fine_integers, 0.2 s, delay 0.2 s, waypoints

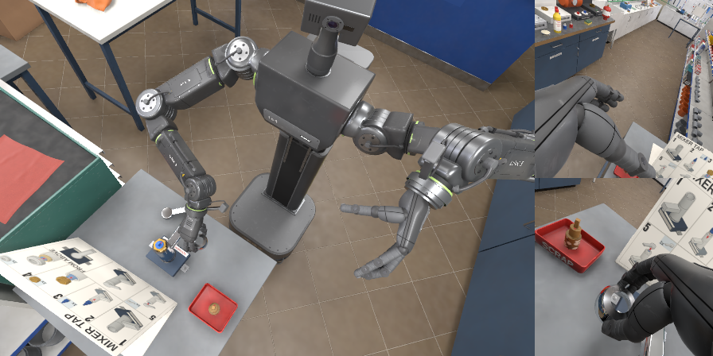R 502 -64 125, -2 17 -98, 100 9 0, 42, tips 14 12 104, 20 68 105, 5 67 105, -9 35 47, -18 35 42. L 449 256 628, 50 -68 -54, -71 -68 21, 81, tips 13 10 103, 18 -89 104, 3 -89 105, -11 -90 102, -24 -88 86. Base. Camera 654 175 1049, -45 -18 -88, -55 83 11
50239,-6429,12478,-20284,-22192,-1789,4222,1352,1233,10441,2027,6762,10517,483,6668,10502,-869,3543,4663,-1839,3526,4248,44888,25622,62830,22221,-8047,10742,8060,1265,1029,10332,1775,-8898,10427,335,-8947,10526,-1057,-9014,10208,-2363,-8787,8575,0,0,0

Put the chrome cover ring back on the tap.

55762,-11173,21478,-20321,-22090,-1756,2738,1629,4342,9534,1899,5131,10231,529,5160,10100,-791,3474,4720,-1810,3523,4235,44846,25653,62835,22227,-8053,10755,8060,1265,1029,10332,1775,-8898,10427,335,-8947,10526,-1057,-9014,10208,-2363,-8786,8575,20,-6,2
